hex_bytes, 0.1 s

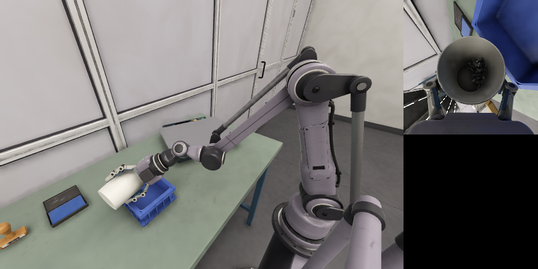R -261 420 343, -84 49 -23, 53 81 -24, 81. Camera 548, 0 53 85, 100 0 0

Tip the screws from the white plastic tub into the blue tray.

81B7F07E38717AC88C53A
